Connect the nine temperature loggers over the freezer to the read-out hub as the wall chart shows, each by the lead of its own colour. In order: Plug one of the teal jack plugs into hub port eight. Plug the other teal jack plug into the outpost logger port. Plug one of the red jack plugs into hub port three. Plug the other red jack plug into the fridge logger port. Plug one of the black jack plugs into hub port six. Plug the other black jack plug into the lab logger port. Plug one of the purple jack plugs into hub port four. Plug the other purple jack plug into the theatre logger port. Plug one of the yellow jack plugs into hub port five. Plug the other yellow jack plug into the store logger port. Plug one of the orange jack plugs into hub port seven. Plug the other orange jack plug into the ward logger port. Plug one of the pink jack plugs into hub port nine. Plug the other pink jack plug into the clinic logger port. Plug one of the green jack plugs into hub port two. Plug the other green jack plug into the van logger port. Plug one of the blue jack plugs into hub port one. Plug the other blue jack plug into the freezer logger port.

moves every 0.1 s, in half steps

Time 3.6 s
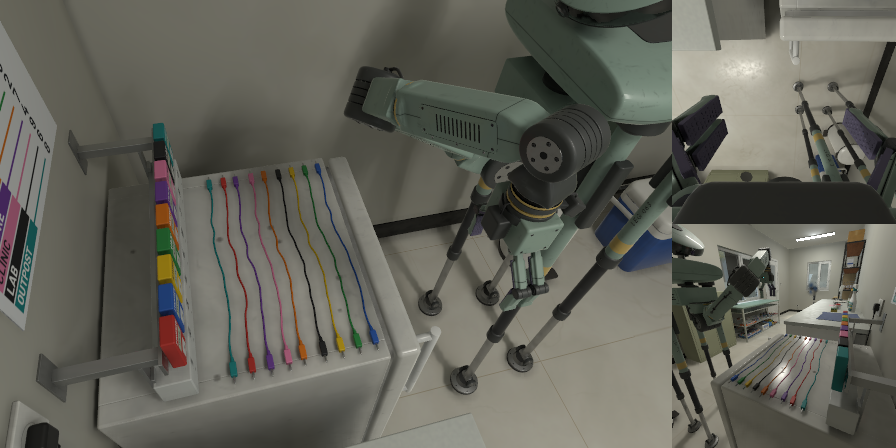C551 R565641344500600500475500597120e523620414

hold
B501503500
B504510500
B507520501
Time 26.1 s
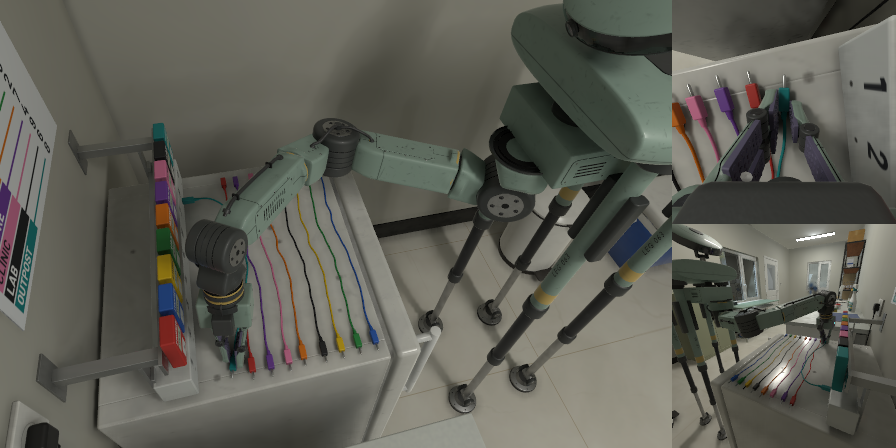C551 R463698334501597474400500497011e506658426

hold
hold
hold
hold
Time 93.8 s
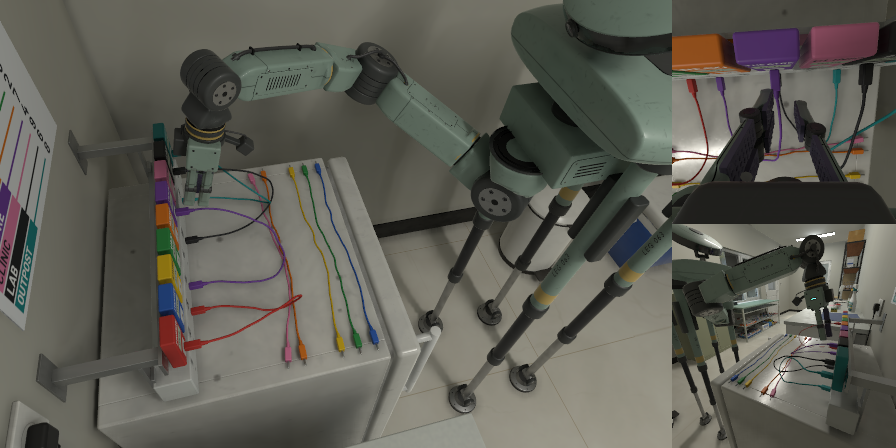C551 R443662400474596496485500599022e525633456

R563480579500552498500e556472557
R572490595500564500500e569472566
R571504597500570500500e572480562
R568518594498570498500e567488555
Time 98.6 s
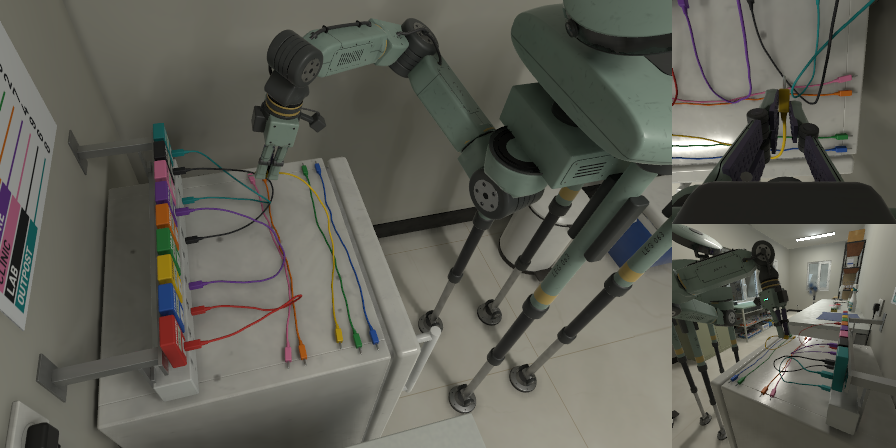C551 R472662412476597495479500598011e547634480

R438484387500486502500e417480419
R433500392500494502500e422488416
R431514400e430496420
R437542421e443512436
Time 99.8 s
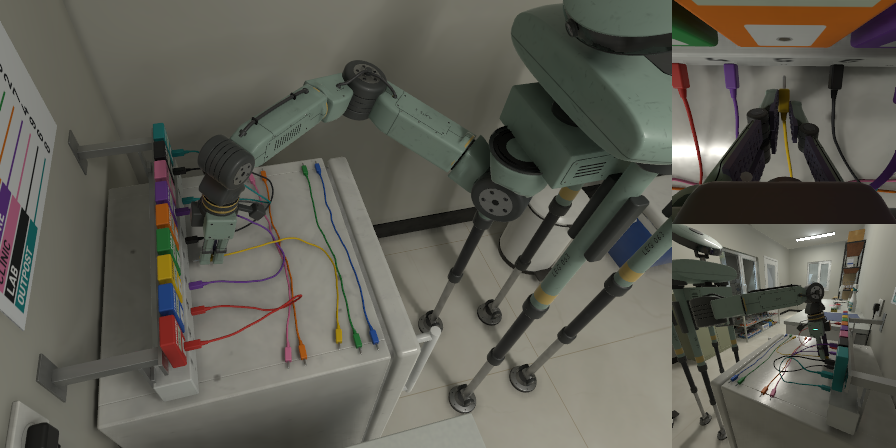C551 R446691383475597494475500597011e520644455

R498504500
hold
hold
R492500499
R482500497
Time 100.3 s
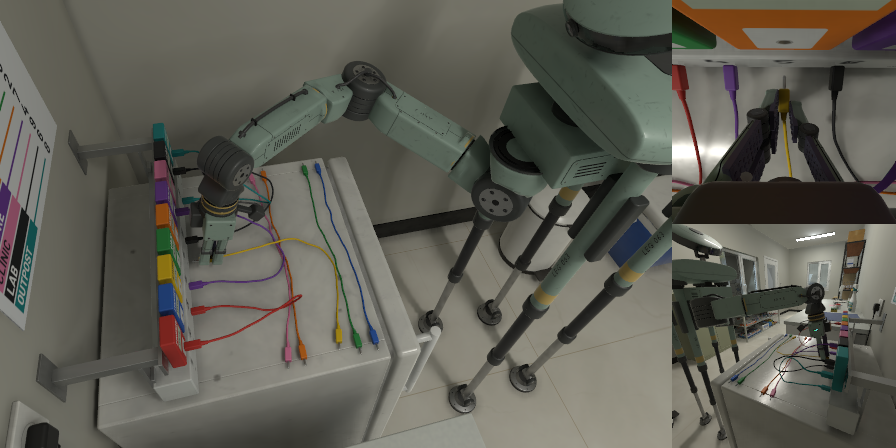C551 R446691383475597494475500597011e519644454

R479500494
R481500494500500502500
R480502496499500504500
R478502496
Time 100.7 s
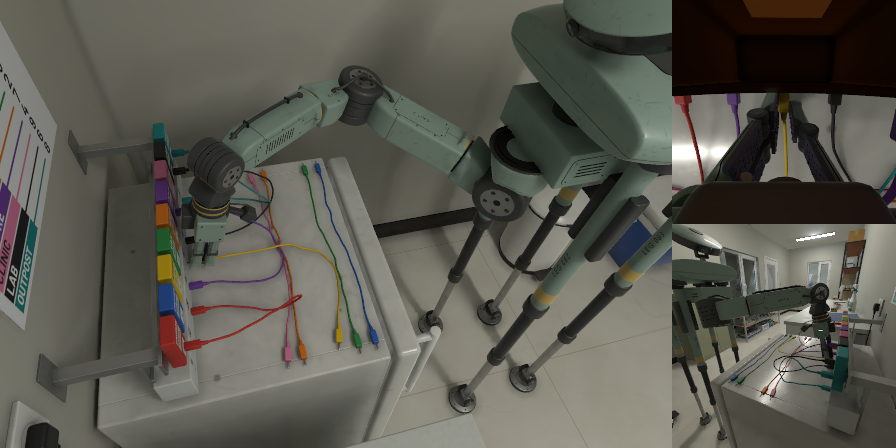C551 R442691381475597494475500597011e517645451

R480502496499500504500
R480504496
hold
hold
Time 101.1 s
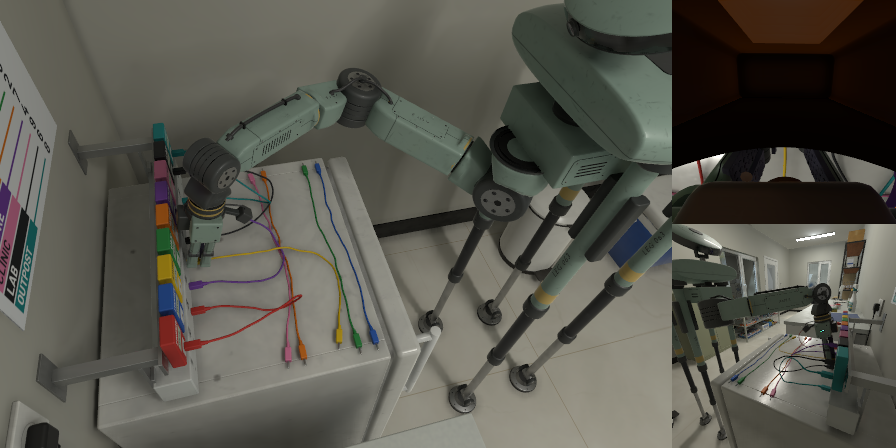C551 R440691381475597494475500597011e517646450

R496502499500502502500
R500500502500502500500
R502500502
hold
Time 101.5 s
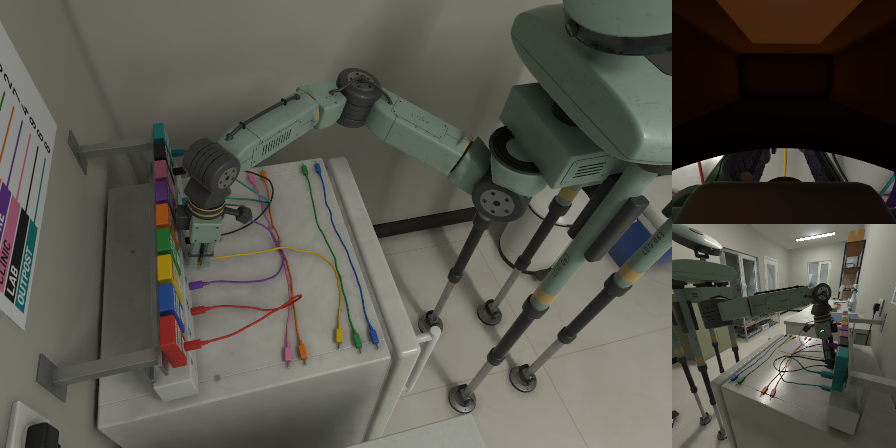C551 R440691381475597494475500597011e517646451

hold
R500500502500500498511
hold
R502500500500500500500
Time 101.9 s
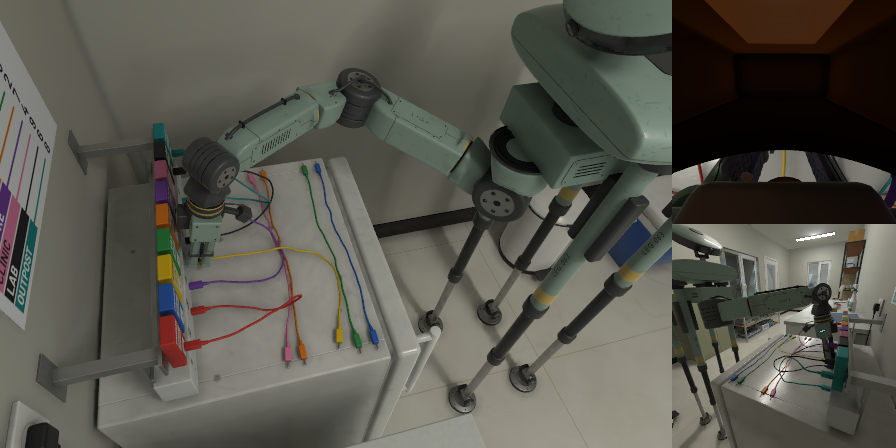C551 R440691382475597494475500597017e517646451

hold
R504494501
R508484501e506486503
R517466505e509478506
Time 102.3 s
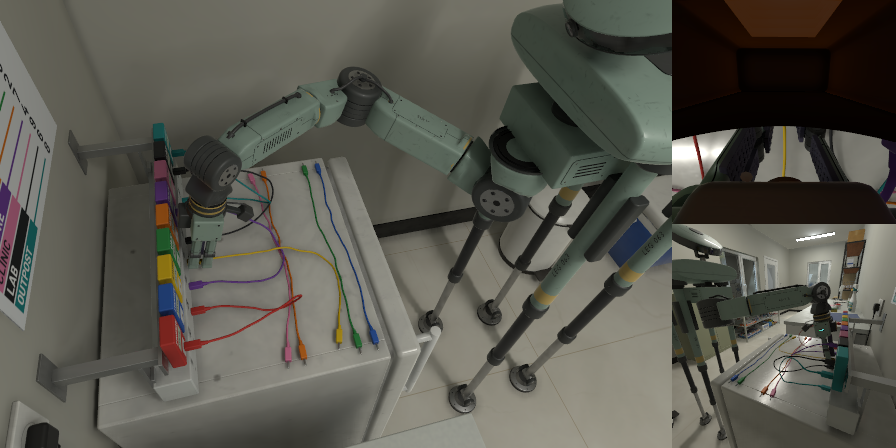C551 R441690381475597494475500597022e517644451

R527442507e517464509
R537418509
R544398506500498500500
R553398498500492500500e525452507
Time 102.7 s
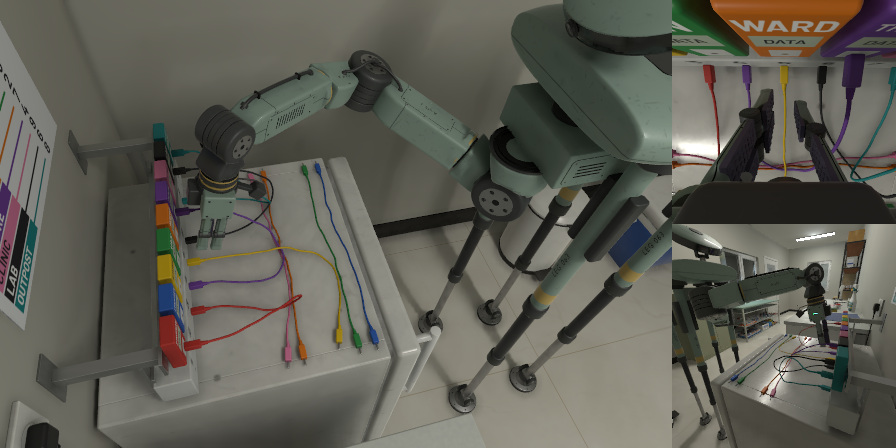C551 R449673383474596493475500597022e522636454

R564414482500480498500e523460506
R578440462500466498500e515474505
R590470444500454498500e507492505
R601494429500444500500e499506504
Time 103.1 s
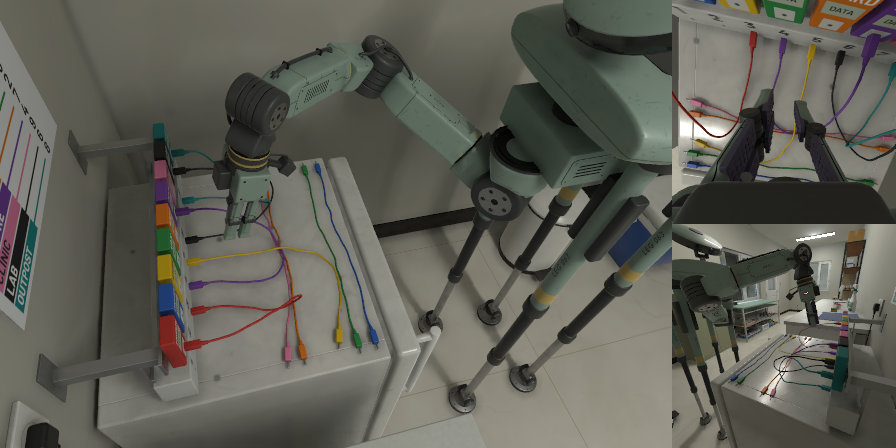C551 R465660376477596488453500588022e525630455

R604514424500438498500e490518498
R599532425500436498500e481530492
R595552426500436498500e474542489
R593568428498434498500e470550486
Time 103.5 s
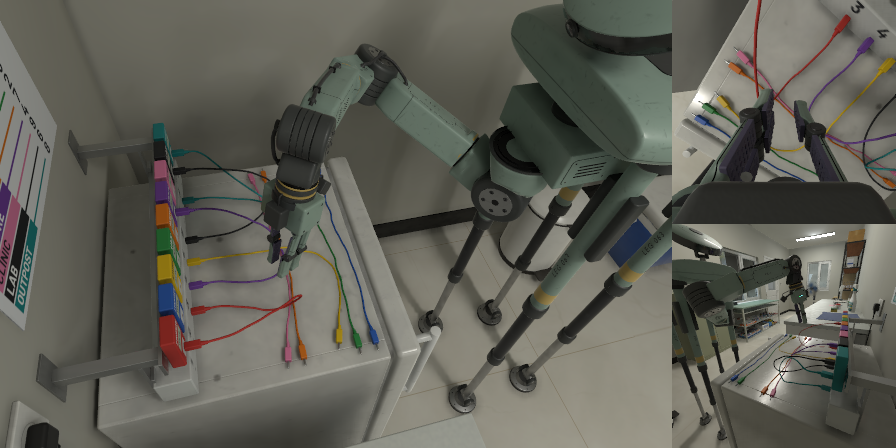C551 R486666360484597480419499559022e522635454

R591576429498434498500
R583574436498440498500
R576570443500446498500
R557554456500458500500e479530472
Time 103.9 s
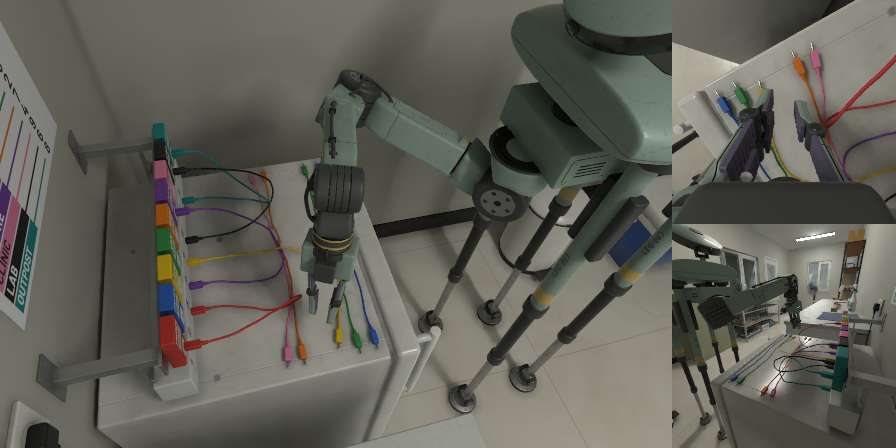C551 R504681346495597475402500518022e515646448

R540538469500470500500
R521520484498484498500
R509506494498494498500
hold
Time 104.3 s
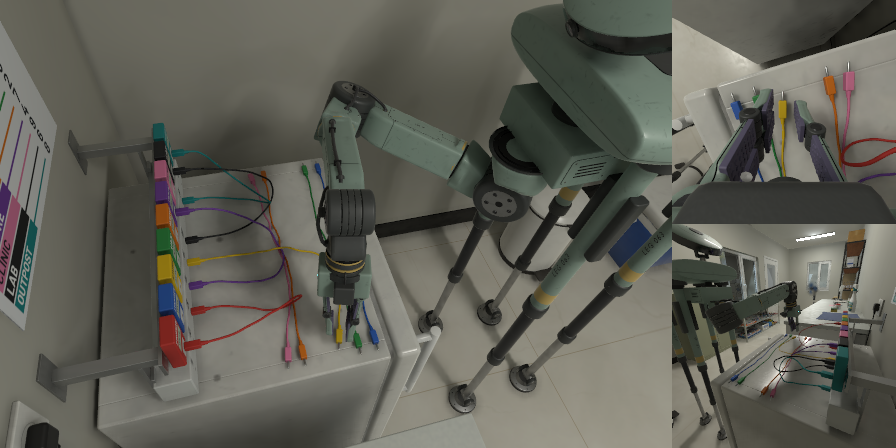C551 R510686342499597474400500504022e513649445

R500500500
hold
R500504502
R501512506
R502522513
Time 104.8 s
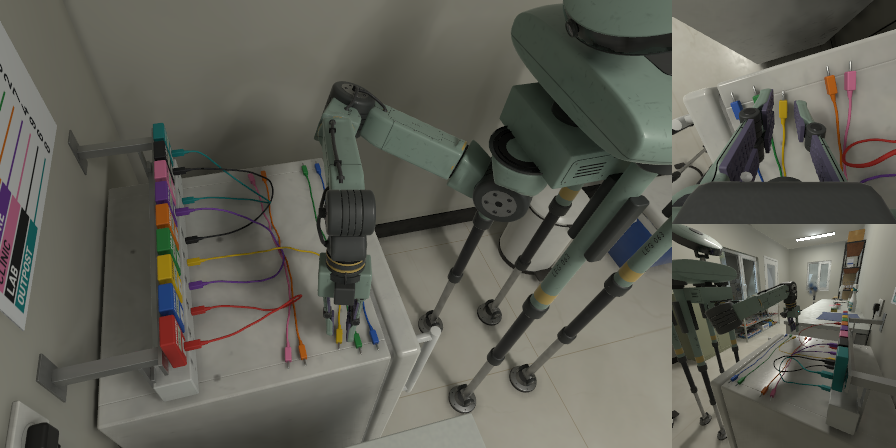C551 R510687342499597474400500504022e514650446

R503534517
R503538519
R501538518500502500500
R501530514
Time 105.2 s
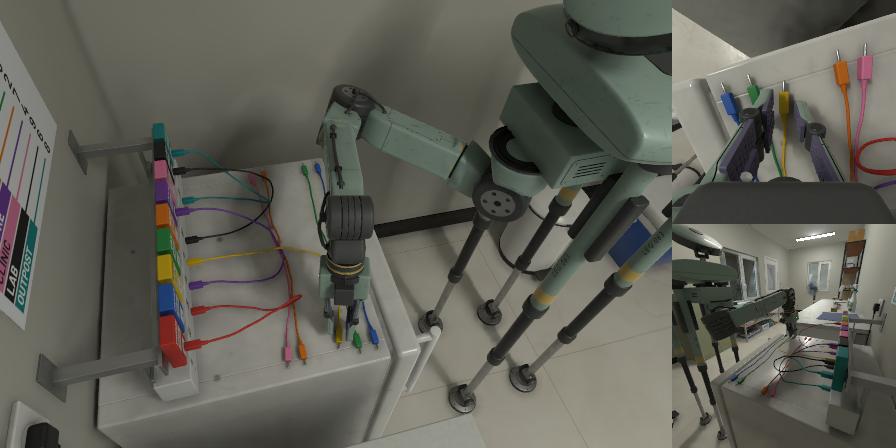C551 R511695346499597474400500504022e515655451

R500518510
R501508504500500500478e503498505
hold
hold
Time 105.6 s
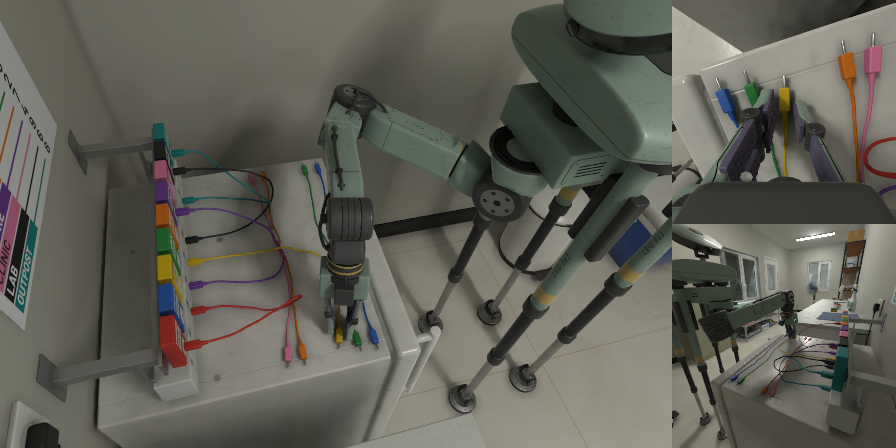C551 R511697347499596474400500505019e515656452

hold
hold
hold
hold
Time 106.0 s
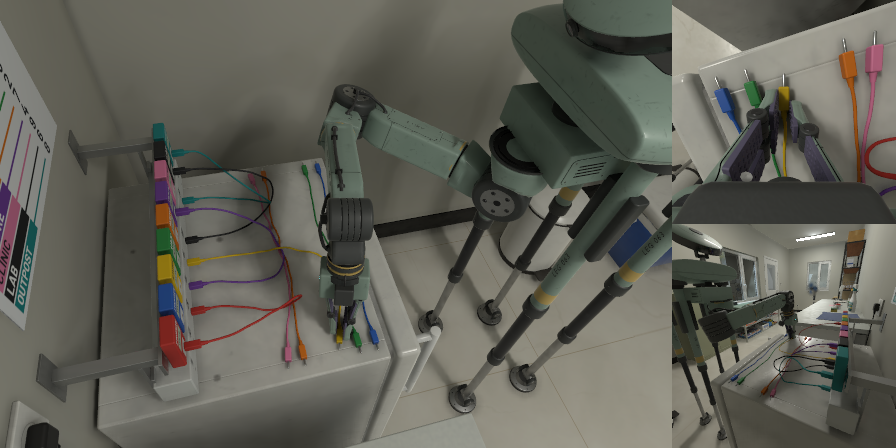C551 R511697348499597474400500505011e515656452

hold
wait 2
R500492502
R499480506500504500500
R494466511500516500500
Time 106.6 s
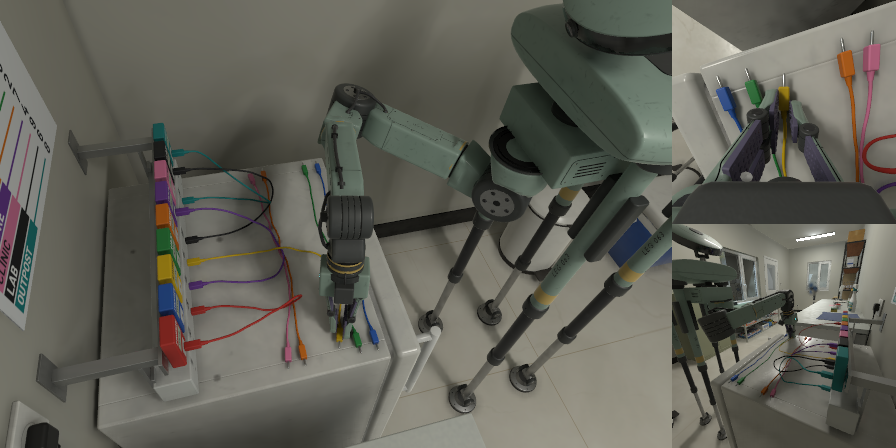C551 R511696348499597474400500506011e516655452

R491456517500530500500
R485450526500546500500e521452518
R482446531500560500500e527442521
R480448533500568500500e529440518
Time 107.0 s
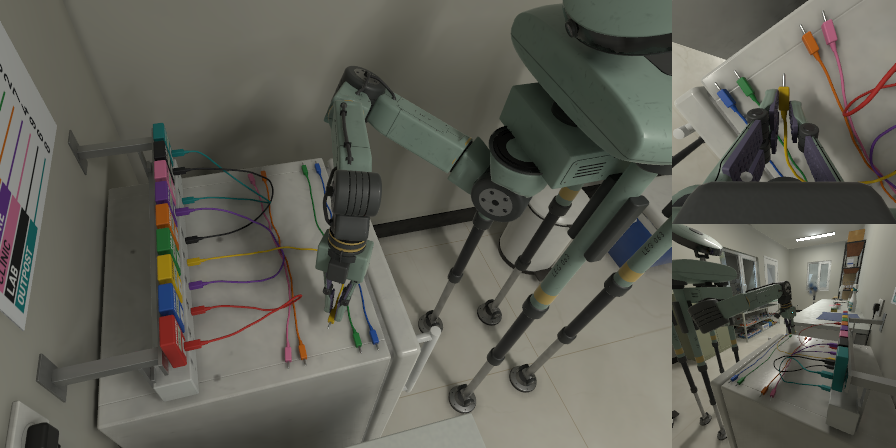C551 R508685353490597476407500538011e520646456

R480454533500570500500e530440514
R477452534500572500500e529442509
R475450534500572500500e513468498
R472454531502568500500e508472491
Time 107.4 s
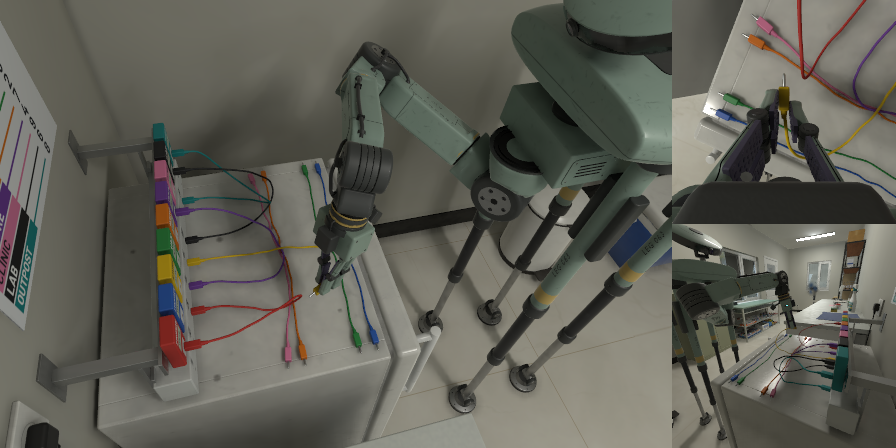C551 R503675360479596483438500579011e525635458

R461458525502564500500
R441462513500550500500
R418468503500536500500e482494466
R394482488500518500500e462520452
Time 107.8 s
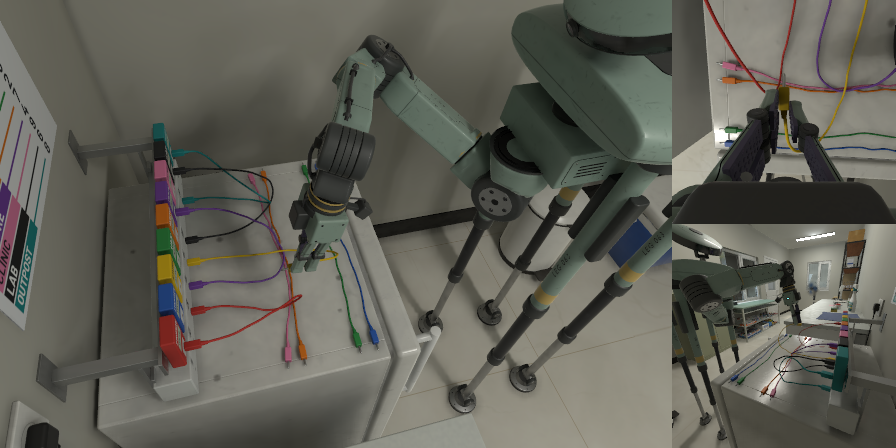C551 R491666364476597493472500596011e524630454

R380492478e460520444
R379504473502502502500e466514441
R383510472e469512439
R405514476e475514449
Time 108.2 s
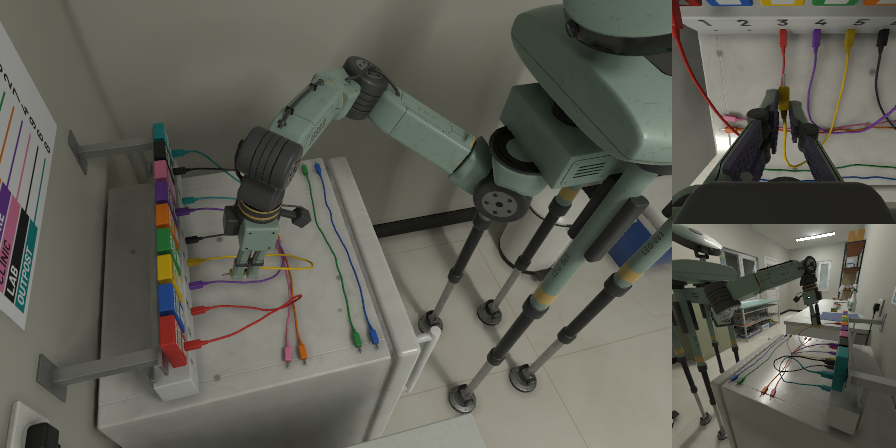C551 R465666359476597494476500597011e516634440

R426514480499498504500e481512460
R454510487e490508476
R475504493
R489502496
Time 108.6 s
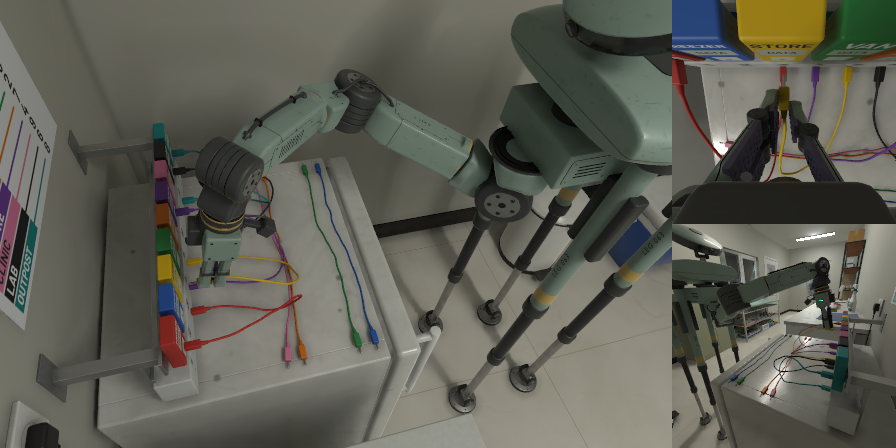C551 R454668356475597494476500597011e514636434

hold
hold
hold
R492500499
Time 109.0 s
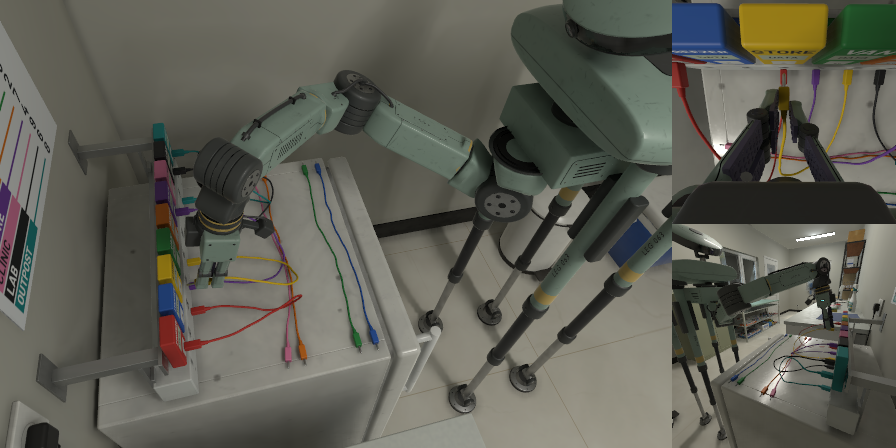C551 R453668356475597494476500597011e513636434

R482500497
R479502494
R481502494500500502500
R481502494
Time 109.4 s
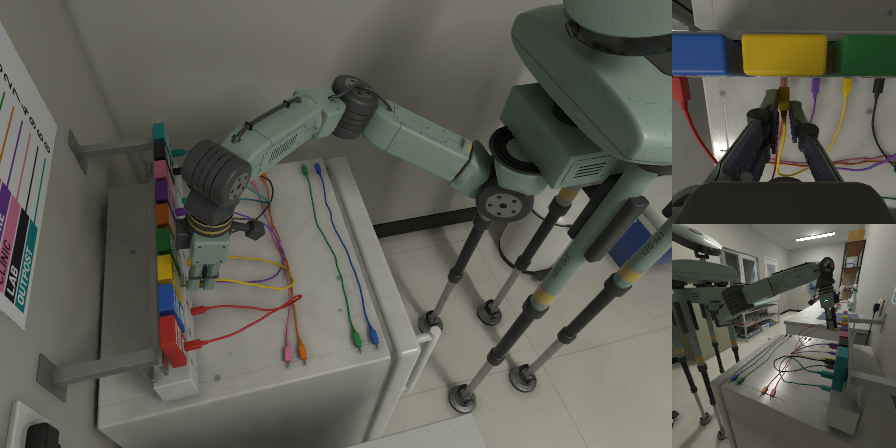C551 R450668355475597494475500597011e512636431

R478502496499500504500
R480502496
R480504498
hold
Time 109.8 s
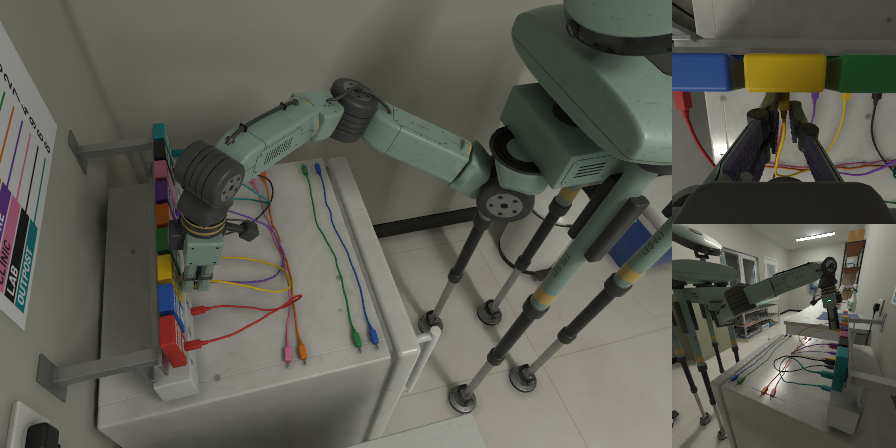C551 R448668354475597494475500597011e512637429

R490504500
R496502501
R502500502500502500500
hold
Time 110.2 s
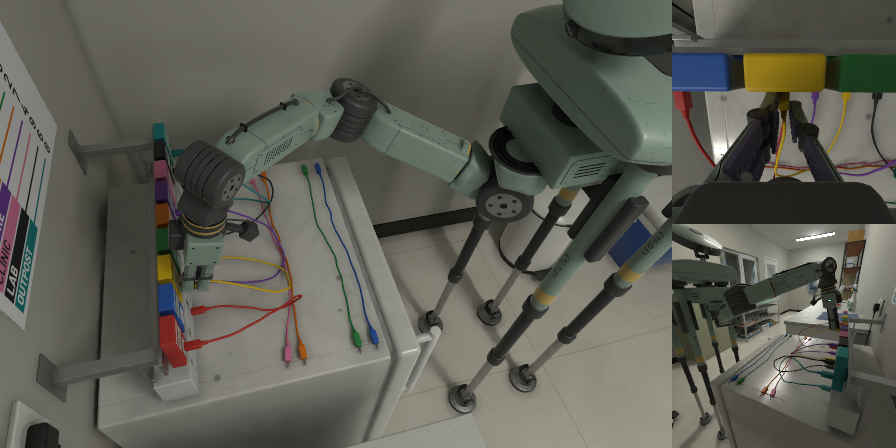C551 R448668354475597494475500597011e512637429

hold
R502500502500500500511
hold
hold
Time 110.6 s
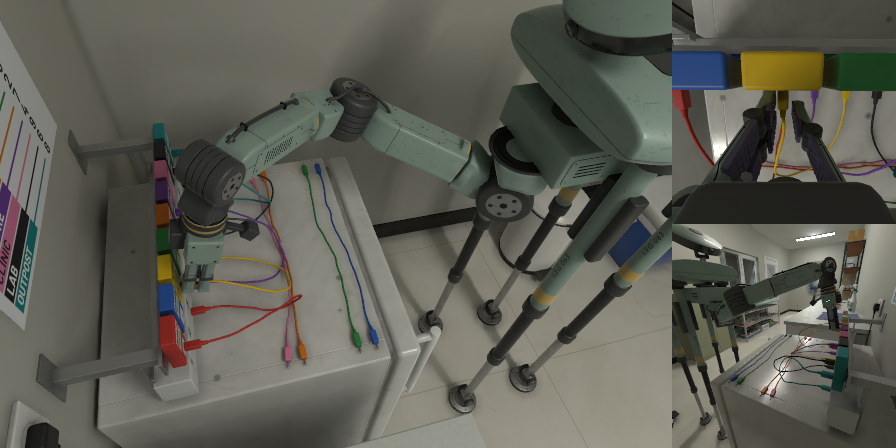C551 R448668354475597493475500597020e512637429

hold
R500498500
R504488501
R509478504500502500500
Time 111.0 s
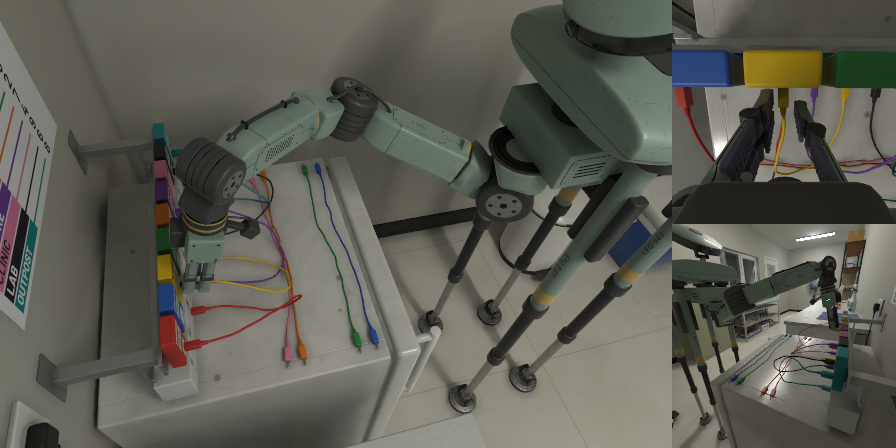C551 R449667354475597494475500597022e512636429

R514468521500508500500e512478514
R519464542500514500500e517474530
R521468573500526500500e525474551
R520478597500536498500e532482569
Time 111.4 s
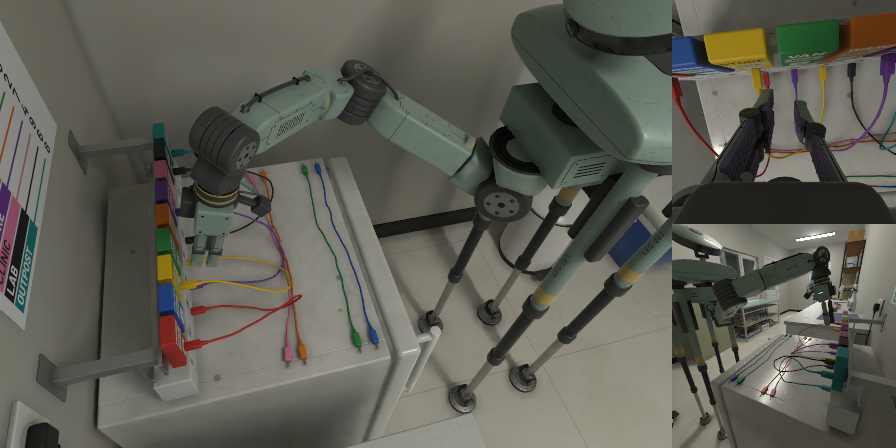C551 R452660366474596497490500599022e516632436

R520488620500544498500e538488582
R520496632500550498500e543492585
R518500634500552498500e548494580
R518502634500552498500e551494575
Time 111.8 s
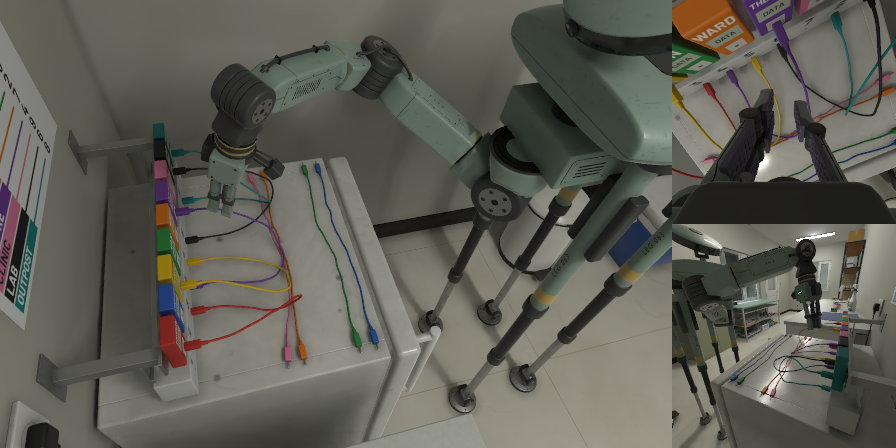C551 R457659394475597506526500597022e525630454

R517502636500552498500e552496571
R517502636500552498500e553496565
R517504636500552500500e552498559
R518506634502550500500e551500552
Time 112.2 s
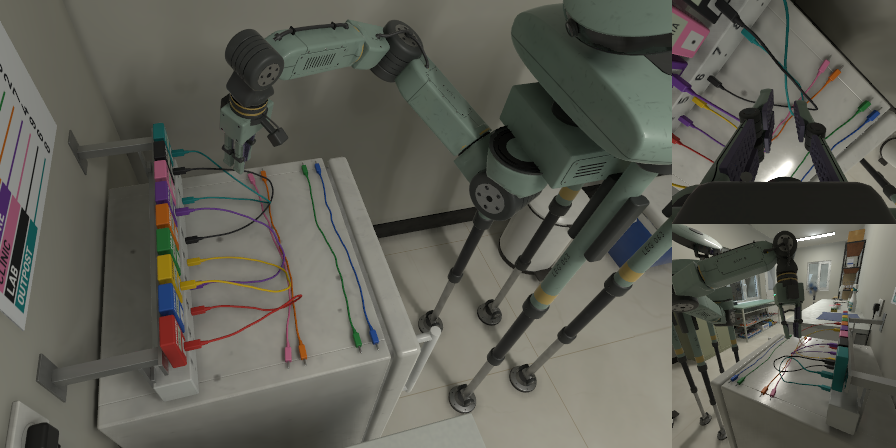C551 R461660423479597515561501579022e537629468

R516516631502552498500e548506548
R514532621500552498500e541510540
R512556608500552498500e535522539
R510576585500550500500e524528533
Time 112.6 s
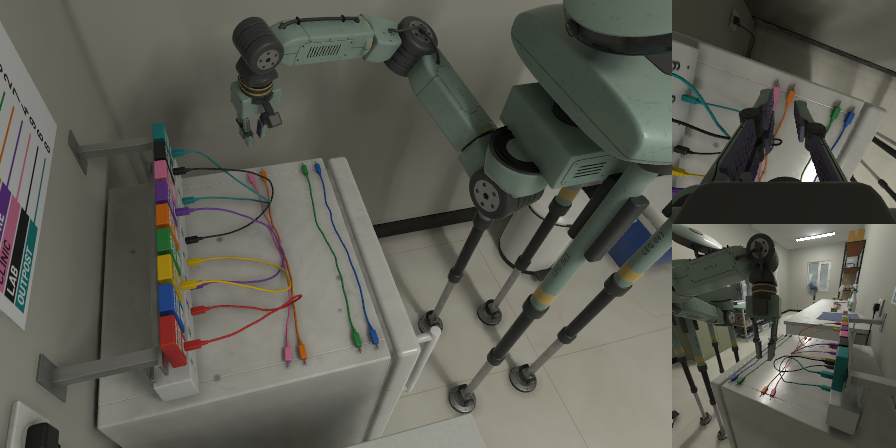C551 R464668448487597522586500551022e546632478

R506586556502544500500e510532522
R504586533502538500500e503534517
R501568516500528500500e496528509
R500546508500518500500e495514503
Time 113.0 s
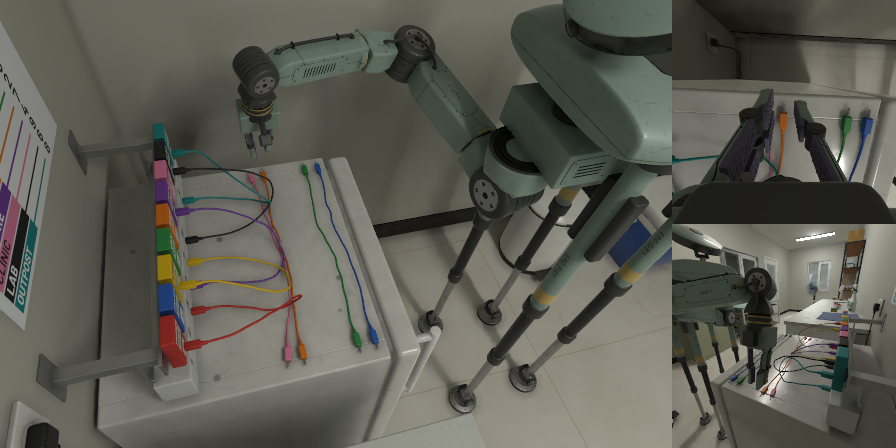C551 R464685455493597525596500527022e547639482

R500520502500508500500e496508501
R500506498
hold
hold
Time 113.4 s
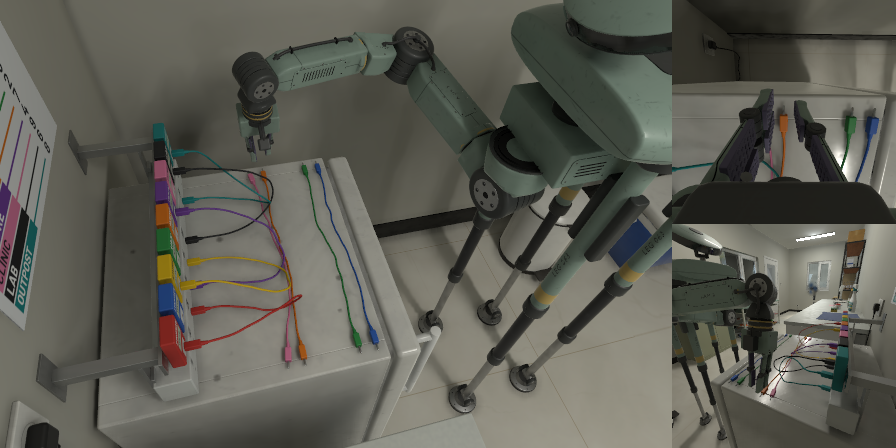C551 R464687454493597525597500525022e547640482

R500510500
R501524496
R503538484
R507542473
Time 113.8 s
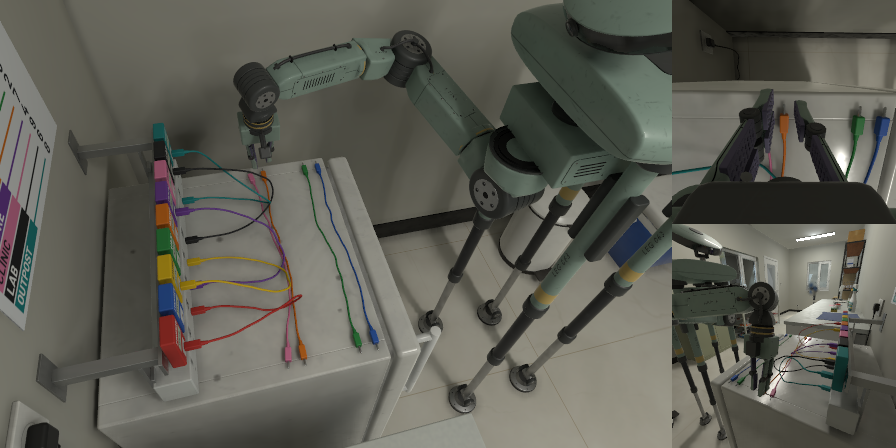C551 R465692452493597525597500525022e546642483

R511538463
R510526459e489500492
R508514467e491498492
R506506481500502500478
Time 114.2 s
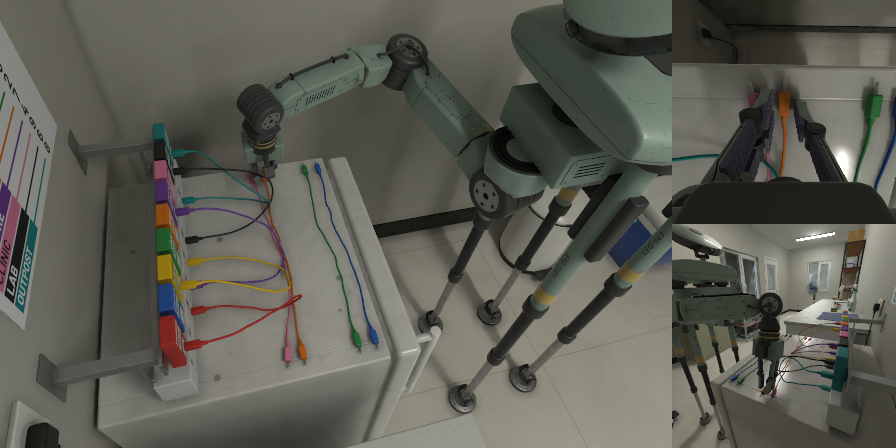C551 R467697445493597525597500525022e545644482

R503504493
R500502498
hold
hold
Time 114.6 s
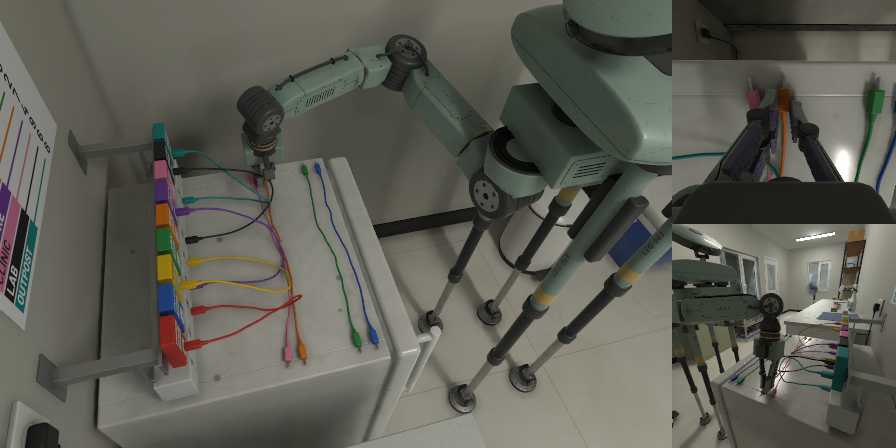C551 R467698444493597525597500524011e544644482

hold
hold
hold
R502492500500498500500
R504482501500494500500
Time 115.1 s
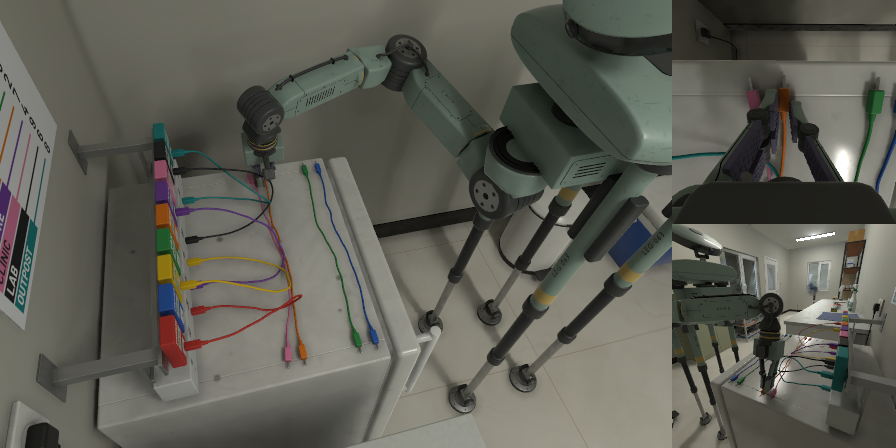C551 R467697444493597525597500525011e544644482

R510470502500484500500
R518460499500472500500
R526456493500456500500
R531456485500442500500e539486520
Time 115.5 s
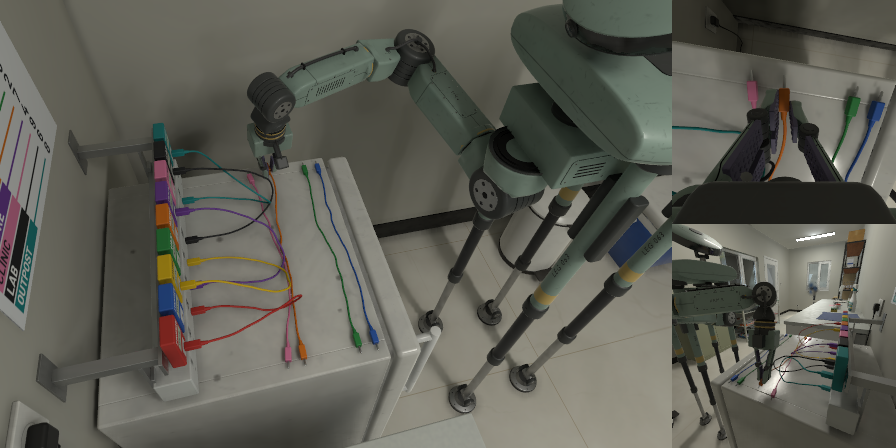C551 R471689444488597523590500544011e549642484

R537458476500434498500e543490522
R538458469500432498500e533498518
R532456461500428498500e522502512
R521454455500430498500e509504506
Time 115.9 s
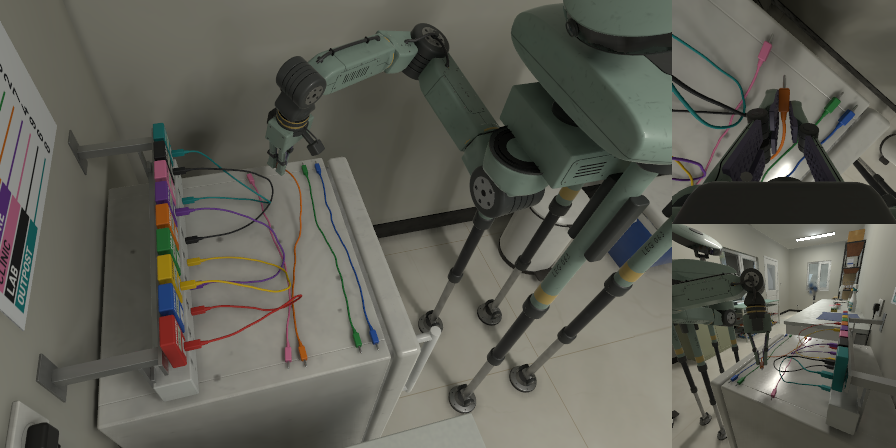C551 R478680438478596515557500582011e556640488

R506450448500428500500e493504497
R491448448498430500500e478502490
R478444445498430498500e463500481
R466446445500434500500e451498470
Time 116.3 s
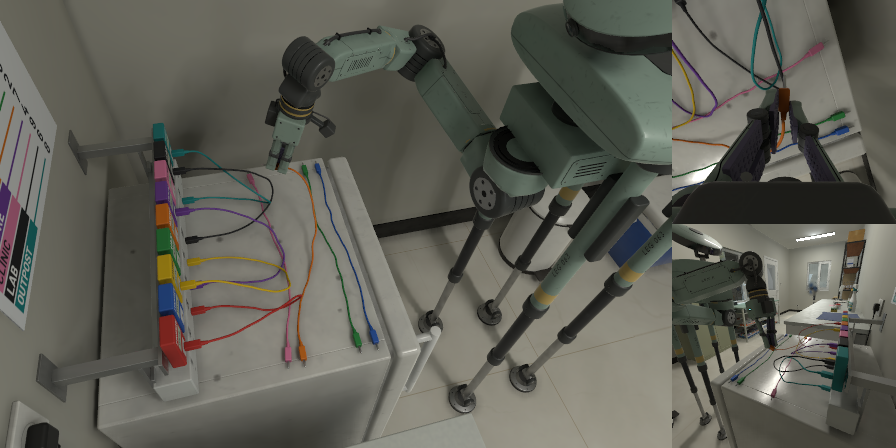C551 R477668426475597502508500600011e552641486

R447456445500446500500e441492458
R427470454500462500500e438490452
R408488460500478502500e431494442
R396508466502490502500e434500441
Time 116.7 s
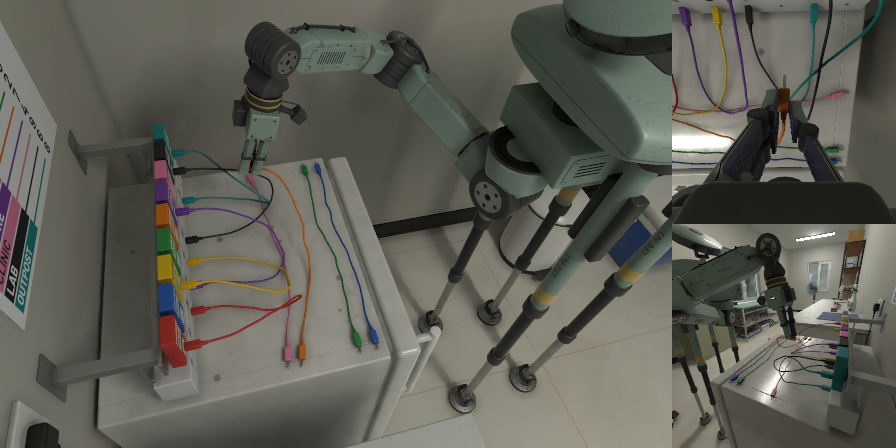C551 R462661416476597493477501597011e538639475

R405538474e444514451
R420566479e456530465
R441590487e474544487
R459600492e484550499
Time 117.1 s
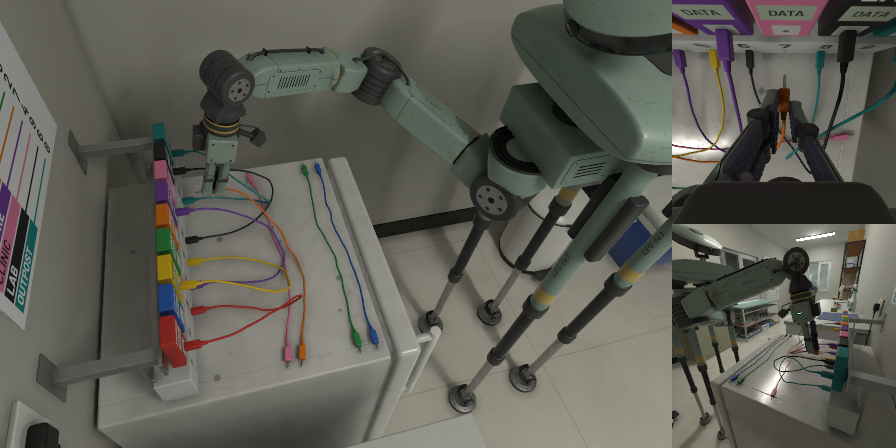C551 R445674411476597494475500597011e528644467

R471594494e491546504
R478576496
R486546497
R492528499
